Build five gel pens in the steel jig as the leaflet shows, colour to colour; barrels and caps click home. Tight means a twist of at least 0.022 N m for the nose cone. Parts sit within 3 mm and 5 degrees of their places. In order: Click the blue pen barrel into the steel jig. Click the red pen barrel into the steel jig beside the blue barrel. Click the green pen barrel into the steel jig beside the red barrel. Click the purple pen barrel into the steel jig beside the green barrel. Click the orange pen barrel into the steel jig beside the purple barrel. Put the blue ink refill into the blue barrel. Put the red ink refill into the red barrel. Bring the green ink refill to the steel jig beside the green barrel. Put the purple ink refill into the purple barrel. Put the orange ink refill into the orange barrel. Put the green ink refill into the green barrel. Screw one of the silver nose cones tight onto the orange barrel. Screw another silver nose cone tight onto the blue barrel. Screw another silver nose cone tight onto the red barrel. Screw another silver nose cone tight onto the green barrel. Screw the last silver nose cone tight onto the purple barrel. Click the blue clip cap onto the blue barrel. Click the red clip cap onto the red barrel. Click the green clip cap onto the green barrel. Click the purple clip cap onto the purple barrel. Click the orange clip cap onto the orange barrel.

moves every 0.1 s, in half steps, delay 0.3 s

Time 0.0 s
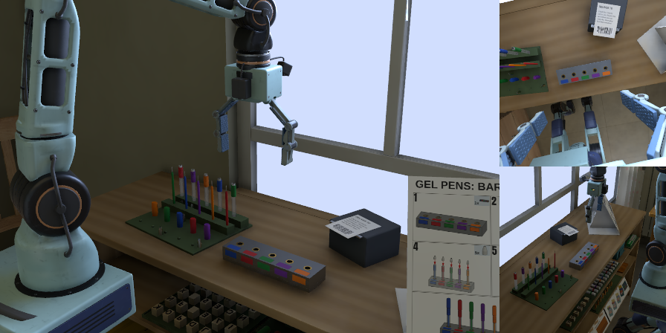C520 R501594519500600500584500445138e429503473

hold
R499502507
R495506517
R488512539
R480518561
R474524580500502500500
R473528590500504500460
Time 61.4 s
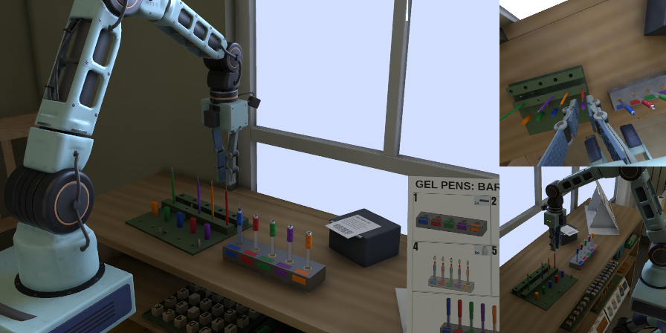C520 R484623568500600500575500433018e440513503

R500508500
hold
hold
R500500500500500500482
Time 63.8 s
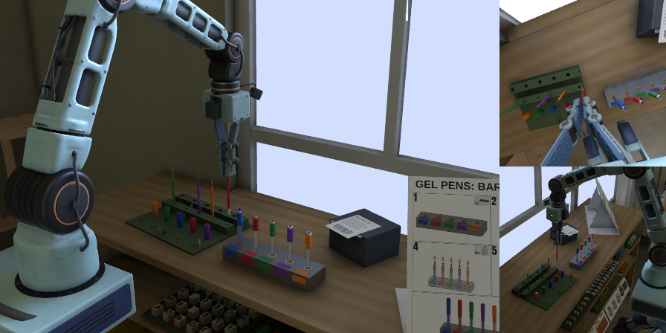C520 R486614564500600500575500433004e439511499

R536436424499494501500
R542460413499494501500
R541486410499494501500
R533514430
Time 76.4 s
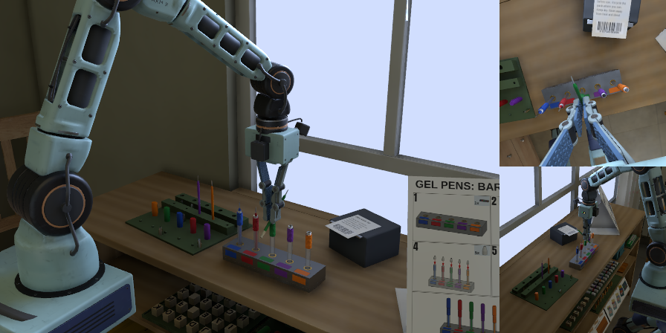C520 R510626525500600500580500439004e445509489

R500498500
R500488500
R499474501
R496458504
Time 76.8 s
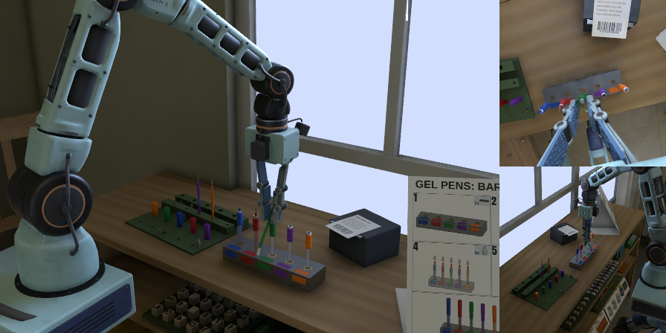C520 R510626525500600500580500439018e445509489

R492448512
R482456527
R469474542
R455490562500502500500
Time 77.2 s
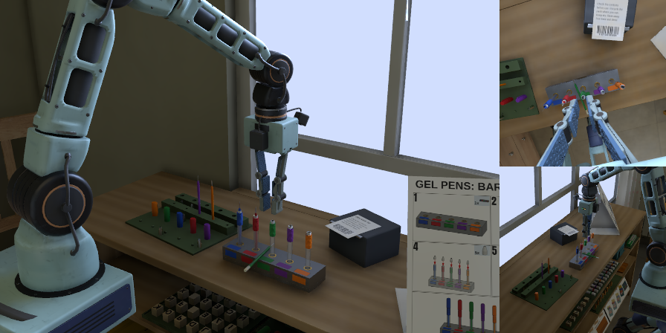C520 R509620525500600500580500439018e443508487

R444498576500504500500
R439502582500504500500
R437502584500504500500
R437502584501504501500
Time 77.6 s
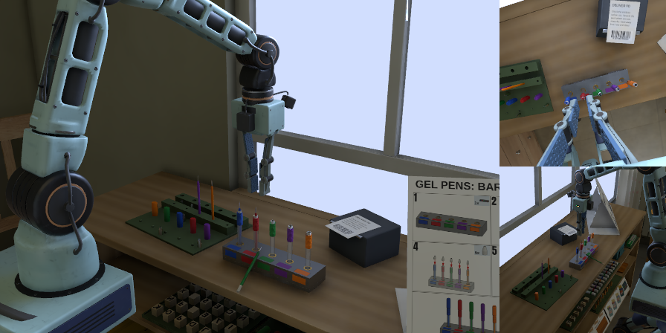C520 R501614536500600500579500439018e439507487

R439504585501504501500
R439506585501504501500
R439506585501504501500
R437506584500504500500
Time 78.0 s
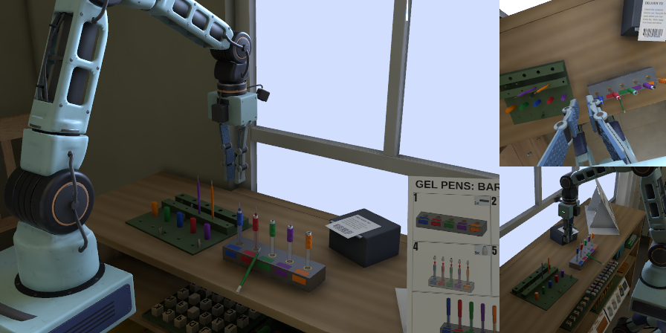C520 R488615554500600500577500436018e436508492

R439508582
R445512572501502501500
R454516563
R470518543
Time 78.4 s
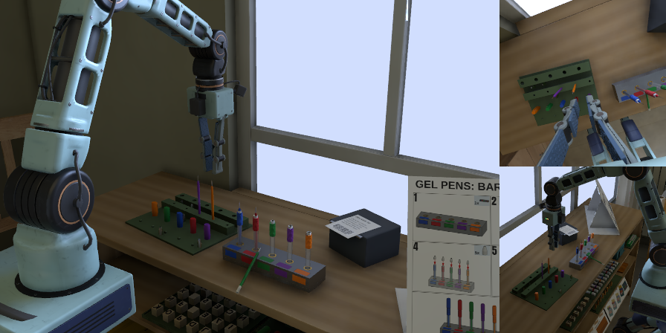C520 R474616572500600499575499434018e435511501

R485520522
R496512507
hold
hold
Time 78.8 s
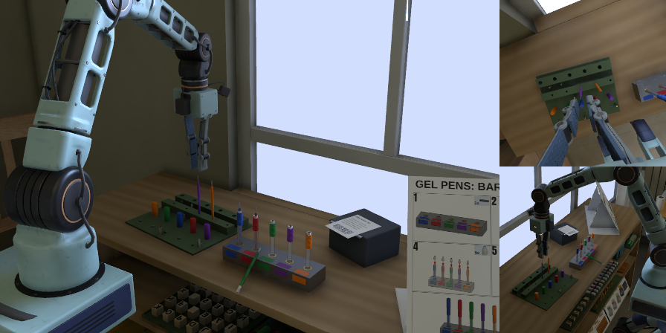C520 R466619584500600499575500433018e435515509

hold
R500510500
R500520500
R501534501
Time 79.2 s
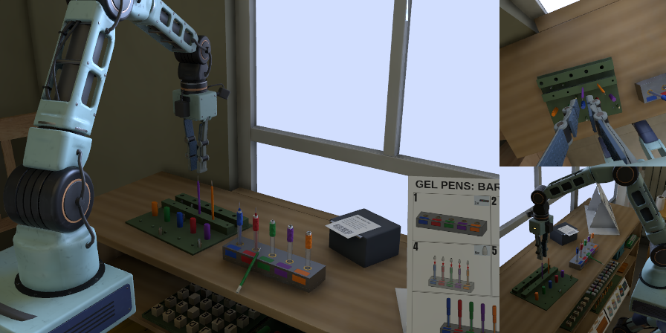C520 R465621585500600500575500433018e435515510

R501540501
R500534500
R500522500
R500510500
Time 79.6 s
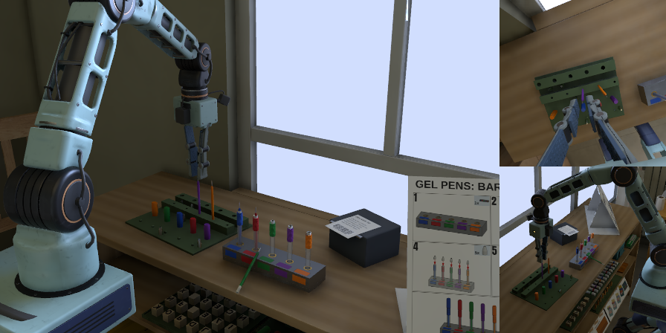C520 R465626585499600500575500433018e435516512

R500504500
hold
R500500500500500500482
hold
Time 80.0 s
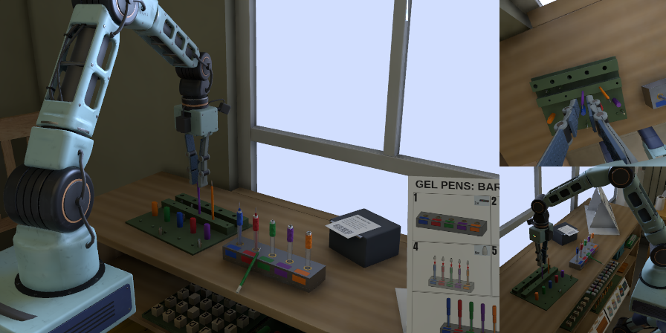C520 R465630585499600500575500433018e436518514

hold
hold
hold
hold
hold
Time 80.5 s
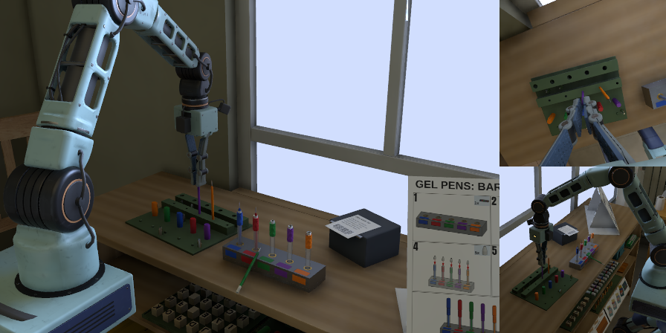C520 R465630585499600500575500433005e436518514

hold
R500490500
R500480500
R500460500
R500442500
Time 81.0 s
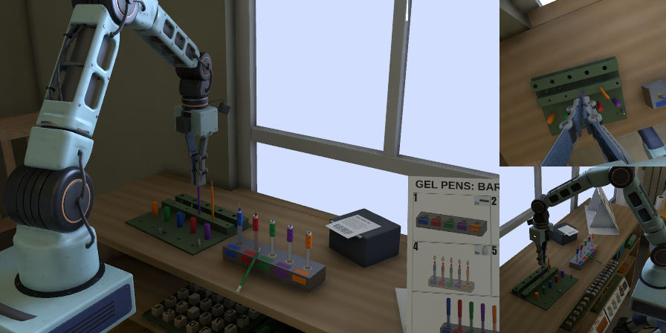C520 R465630585499600500575500433004e436518514

R500418500
R500404500
R500400500
R500412497
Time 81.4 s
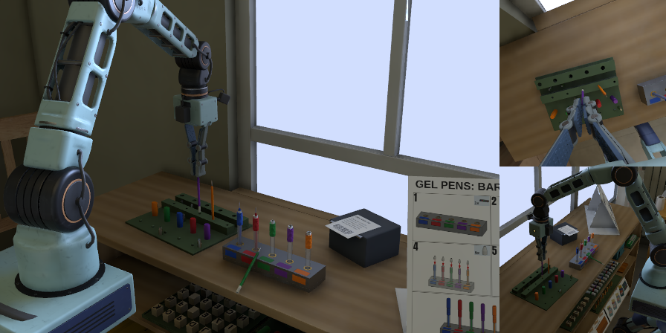C520 R465622585500600500575501433004e435515511

R508430488
R521450475
R540466452
R556478432500498500500
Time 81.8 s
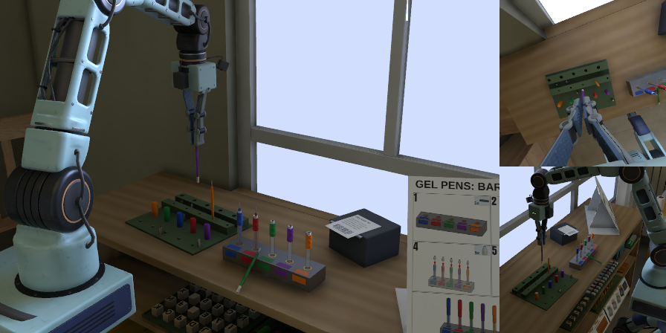C520 R465601585500600500575501433004e433512505

R564486420500496500500
R564492418
R566496416499496499500
R567496418
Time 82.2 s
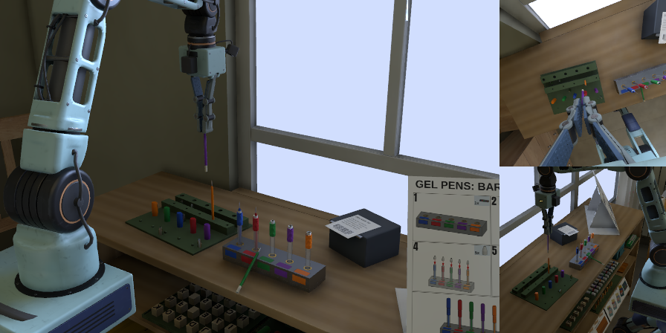C520 R473593575500600501575501434004e433509498

R566494419499496499500
R566496419
R566498416497496500500
R566500416
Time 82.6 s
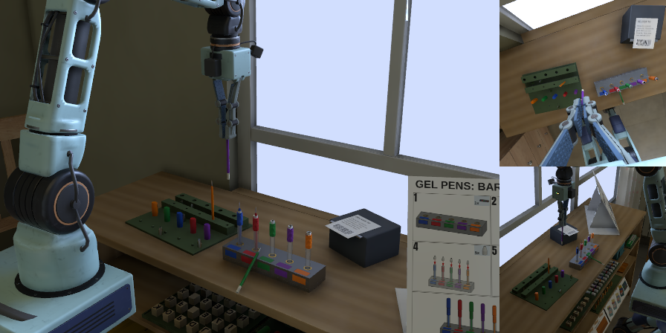C520 R488591557500600501577501436004e433506489

R567500418500498500500
R566500419500498500500
R563502422499498499500
R556506432499498499500
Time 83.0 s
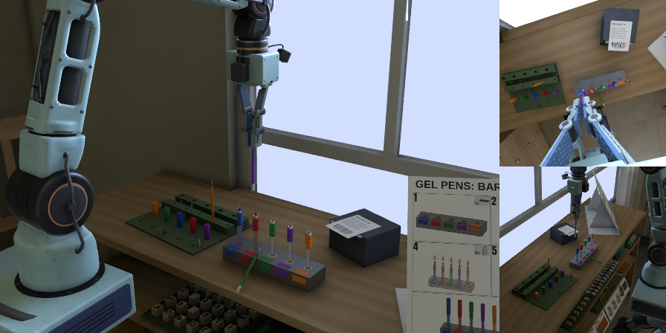C520 R502591539500600500579500438004e435505484

R540520449
R526536470
R512538487
R503530497
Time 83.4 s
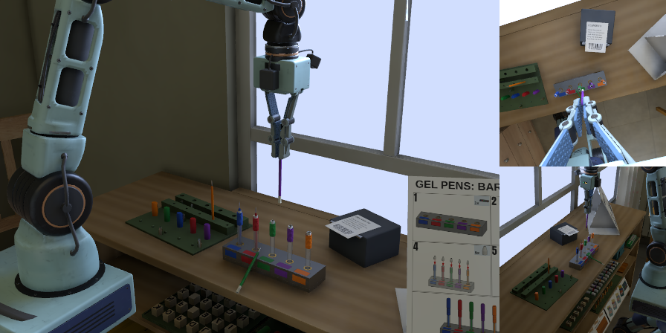C520 R516591522499600500579501439004e439506482

R499516499
hold
hold
R501504501
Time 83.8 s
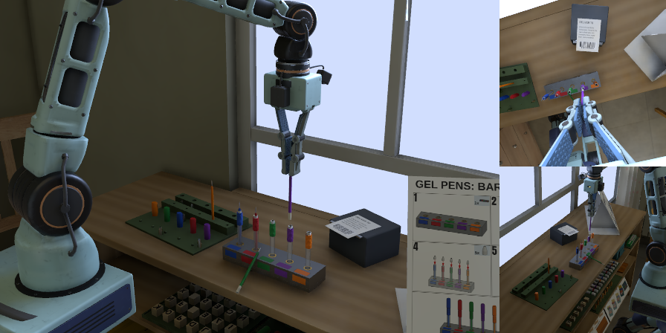C520 R519599518500600500580500439004e442507483

R503510503
R503516503
R501520501
R500528500
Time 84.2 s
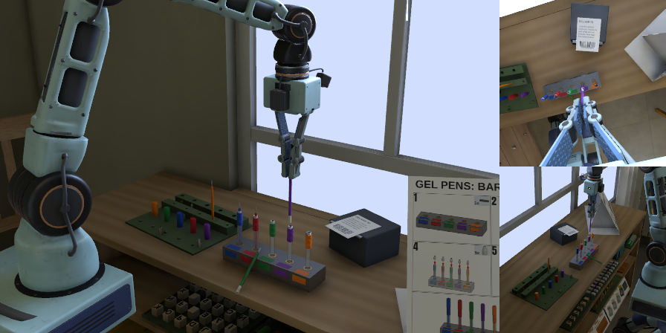C520 R519600518500600500580500439004e442507483

R500538500
R500550500
R500558500
R500560500
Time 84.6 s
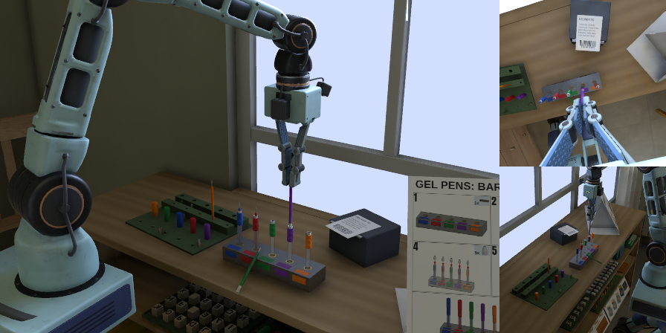C520 R519605519500600500580500439004e443507484

R500558500
R500550500
R499544501
R499530501
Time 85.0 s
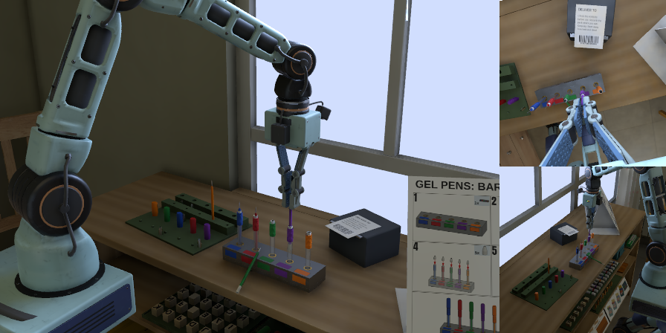C520 R520618519500600500579500439004e447509487

R500518500
hold
R500502500
hold
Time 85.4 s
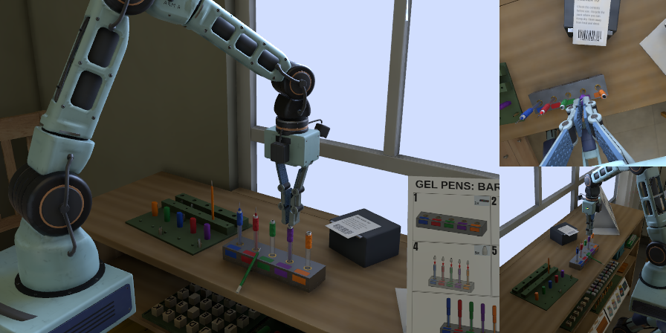C520 R519626519500600500579500439004e450511489

hold
R500500500500500500512
hold
hold
hold
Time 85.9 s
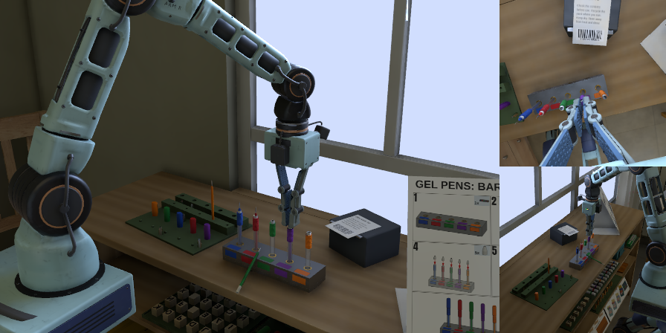C520 R519627519500600500579500439004e450511489

R500494500
R500482500
R497466503
R496450507
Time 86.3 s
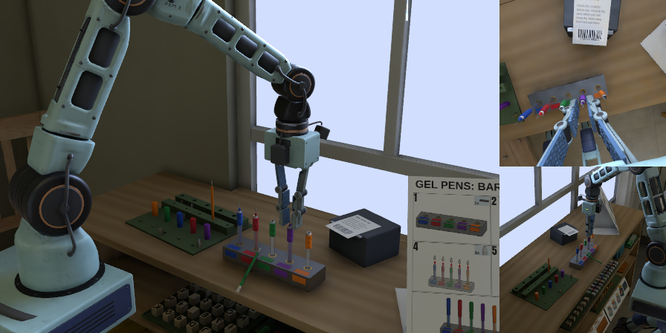C520 R519626519500600500579500439018e450511489

R486448517
R475464532
R462482552
R449494568500502500500
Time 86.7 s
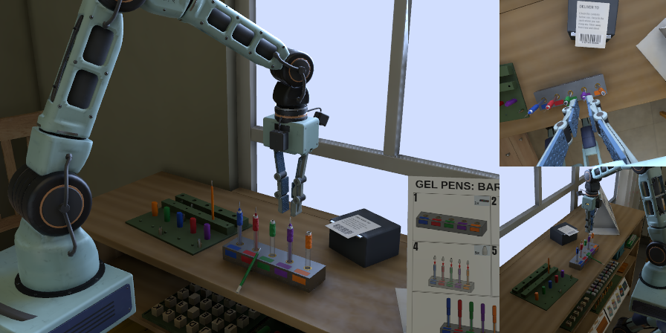C520 R519618520500600500580500439018e447510488

R441500577500504500500
R438500579500504500500
R436500582500504500500
R437502581500504500500
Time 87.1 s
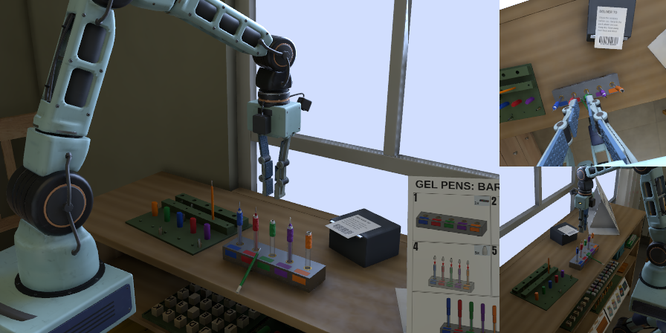C520 R509614532500600500579500439018e442508488

R437504581501504501500
R438506579501504501500
R437506581501504501500
R437506584e484512540
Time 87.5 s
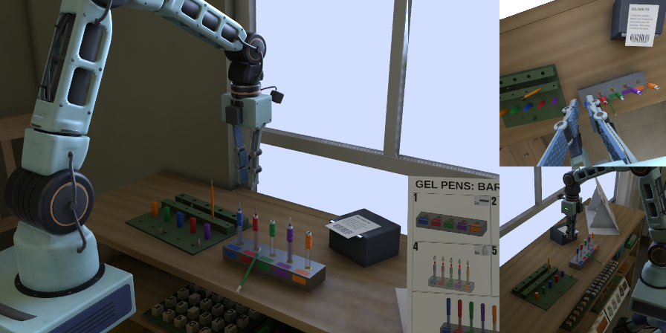C520 R496615549501600499577499436018e439508492

R443512575500502500500
R447516568500502500500
R460520551
R478520529
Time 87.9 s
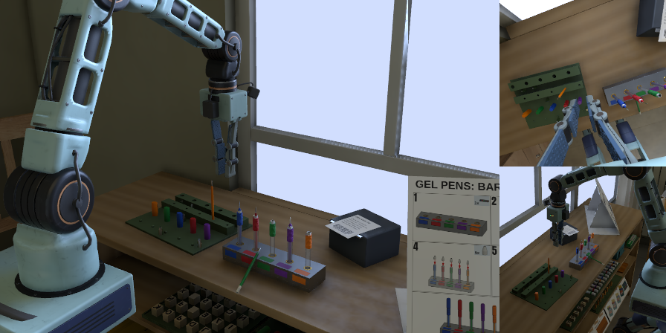C520 R482616567500600500575500434018e436510500

R490514513
hold
R500502500
hold
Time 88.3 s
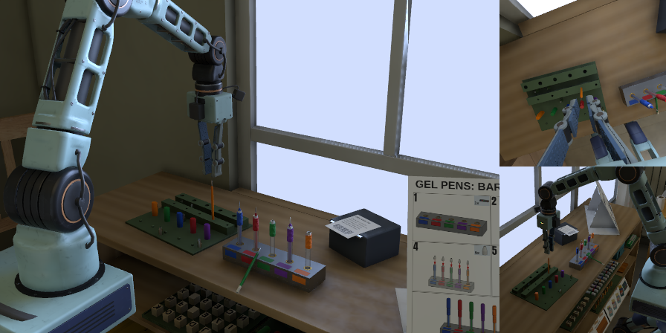C520 R475620576500600499575499434018e435513507

hold
R500510500
R500520500
R500534500
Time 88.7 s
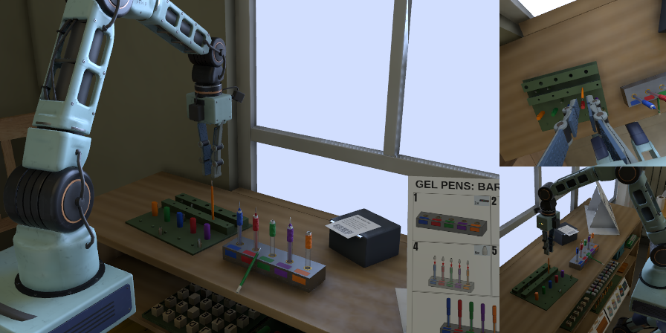C520 R475621576500600500575500434018e435514507

R501540501
R501534501
R500522500
R499510499
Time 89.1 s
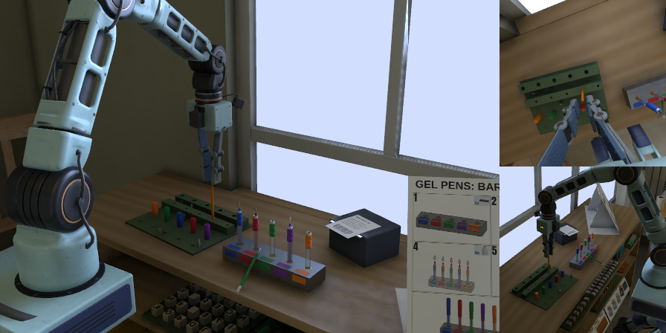C520 R475626576500600500575500434018e436515509

hold
hold
R501500501500502500482
hold
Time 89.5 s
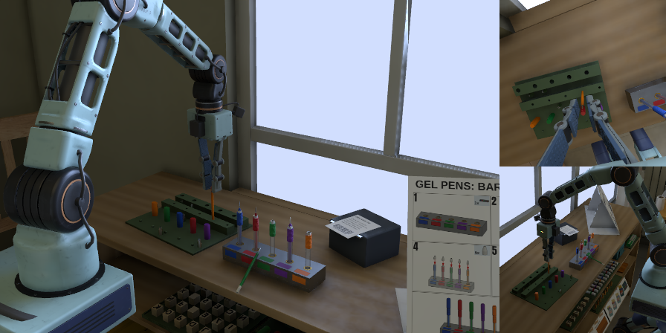C520 R475630576500600500575500434018e437516511

R500500500
hold
hold
hold
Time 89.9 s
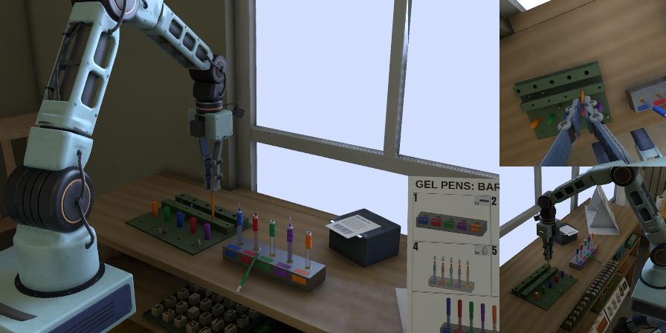C520 R475630577500600500574500433005e437516511

hold
hold
R500490500
R500478500
R503460497
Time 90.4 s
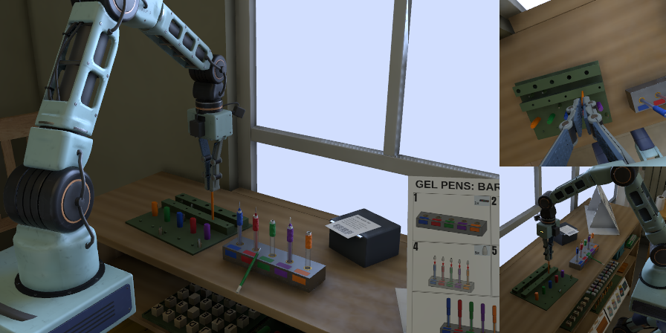C520 R475630576500600500574500433004e437516511

R508446488
R522432471
R538426454
R549426442500498500500
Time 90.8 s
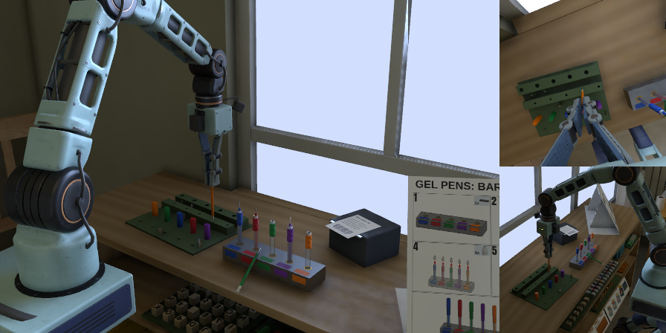C520 R475626576500600500574500433004e436515509

R552430436
R553432435500498500500
R553434435
R555438433499496501500
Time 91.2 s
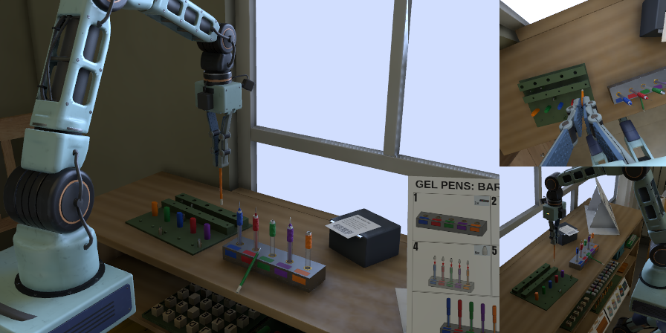C520 R482610567500600500575500433004e435510499

R555446431497496500500
R556466429499496499500
R559486429499496499500
R563496425500496500500
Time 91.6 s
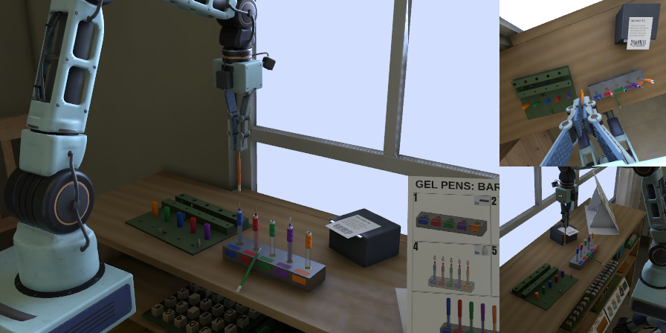C520 R494596553500600501576501435004e435507490

R567500420500496500500
R568500416499496499500
R568500416
R564502420499498499500
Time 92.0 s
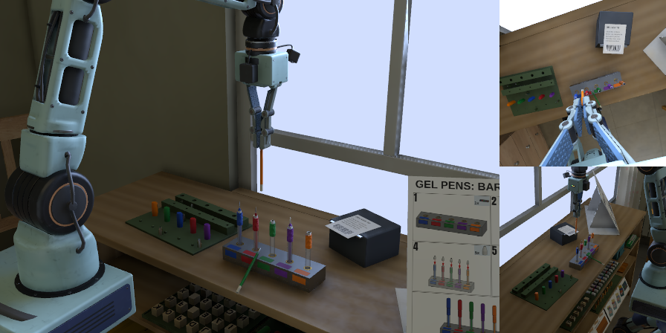C520 R507591537500600500578500437004e437506486

R557506428
R542520449
R527536468
R512538487
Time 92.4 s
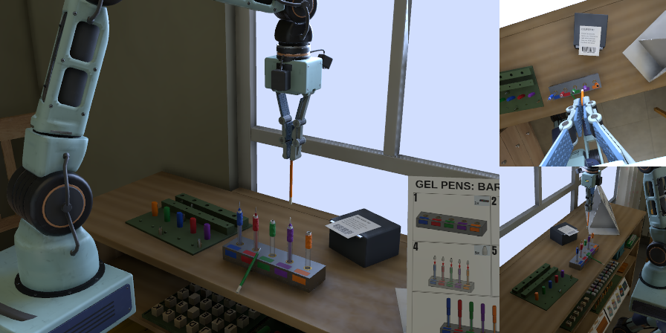C520 R521591519500600500579500439004e442507484

R501530496
R500516500500498500500
hold
R500500500500500500500
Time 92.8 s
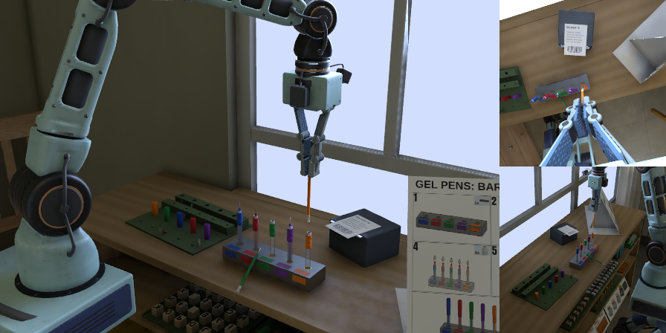C520 R528597511500600500579500439004e446509485

hold
R500500500
R503506500
R503512500
